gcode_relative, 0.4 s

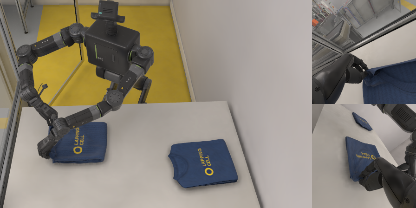R 472 -137 876, -4 10 -99, 11 99 9, 0, tips 14 35 124, 21 50 125, 6 49 126, -13 47 122, -28 49 109. L 665 -44 875, -2 4 -100, -75 66 4, 0, tips 15 -49 122, 25 -57 125, 3 -54 124, -13 -51 122, -27 -53 109. Base. Camera 1373 773 2465, -62 -21 -76, -40 91 8

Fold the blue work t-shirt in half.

T1 G91 G1 X3.1 Y-7.9 Z-25.4
T2 G91 G1 X4.9 Y-7.3 Z-25.3 A-1.4 B-0.6 C0.6 S0.0
